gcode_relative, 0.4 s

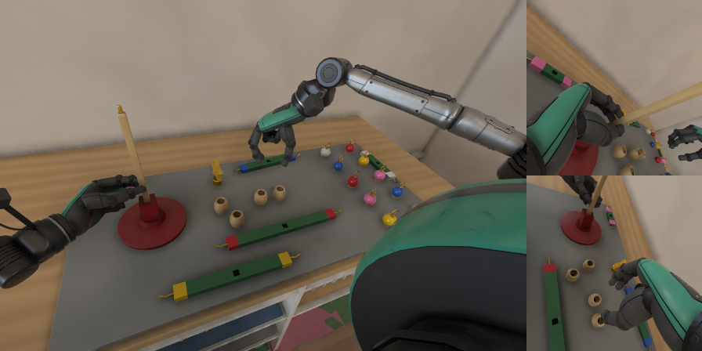R 448 -388 180, -11 -1 -99, 84 53 -10, 43, tips 14 18 125, 24 76 125, 6 76 126, -10 40 66, -21 39 60. L 571 -121 135, -25 -97 1, -96 25 15, 8, tips 16 -35 125, 24 -56 126, 7 -59 125, -10 -43 56, -22 -41 51. Base. Head -40 34. Camera 134 -57 519, 54 -53 -65, -64 -77 10

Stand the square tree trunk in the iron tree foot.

T1 G91 G1 X-45.7 Y-45.8 Z-41.2 A-0.7 B-2.0 C-22.9 S43.2
T2 G91 G1 X0.0 Y0.0 Z0.0 A0.0 B0.0 C0.0 S0.0
